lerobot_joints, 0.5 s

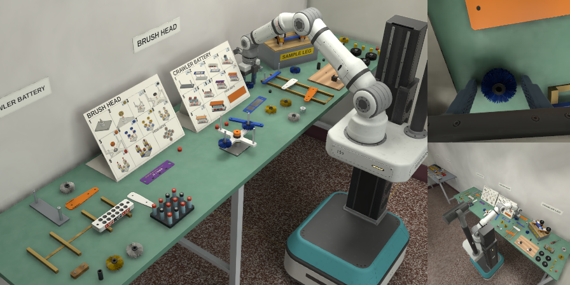R joints 101 55 72 0 53 -7, -63 -655 13, 0 0 -100, -100 7 0, 68. Torso joints 416. Base. Camera 1761 606 1239, -63 -51 -58, -63 78 0
{"j1.pos": 100.6, "j2.pos": 55.0, "j3.pos": 72.2, "j4.pos": 0.1, "j5.pos": 53.0, "j6.pos": -6.9, "grip.pos": 62, "t1.pos": 416.2, "forward.pos": 0.0, "left.pos": 0.0, "turn_left.pos": 0.0}

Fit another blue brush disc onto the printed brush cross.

{"j1.pos": 100.6, "j2.pos": 55.0, "j3.pos": 72.1, "j4.pos": 0.1, "j5.pos": 53.0, "j6.pos": -6.9, "grip.pos": 42, "t1.pos": 416.2, "forward.pos": -0.1, "left.pos": 0.0, "turn_left.pos": 0.0}
